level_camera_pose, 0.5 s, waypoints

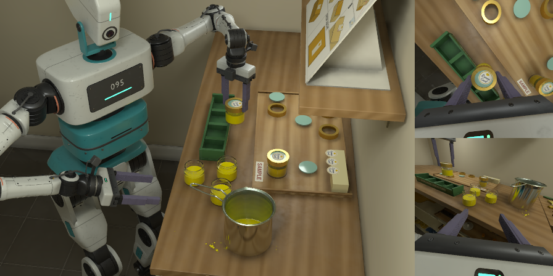R -184 1220 1311, 90 34 26, 28 -1 -96, 92. L 86 1153 1675, 1 100 0, 81 -1 -59, 70. Base. Camera 1290, -1 61 79, 100 1 0
R454805578590534526528499404092 L522788669501600500581499441070 B500500500

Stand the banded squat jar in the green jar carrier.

L522788669501600500581499441061 B500500518
